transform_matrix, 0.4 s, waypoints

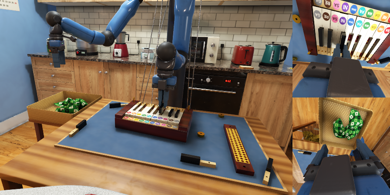R 622 -159 227, 0 0 -100, -50 -87 0, 94. L 353 381 109, 0 0 -100, 53 -85 0, 11. Base. Camera 886 913 401, -60 -73 -33, -78 63 3
right matrix: 0.865 -0.501 -0.004 0.622 -0.501 -0.865 0.000 -0.159 -0.003 0.002 -1.000 0.227; gripper: 0.094
left matrix: 0.849 0.529 -0.003 0.353 0.529 -0.849 0.001 0.381 -0.002 -0.002 -1.000 0.109; gripper: 0.011
base: 0.000 0.000 0.000

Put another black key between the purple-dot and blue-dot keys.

left matrix: 0.849 0.528 -0.002 0.353 0.528 -0.849 0.001 0.381 -0.001 -0.002 -1.000 0.099; gripper: 0.006
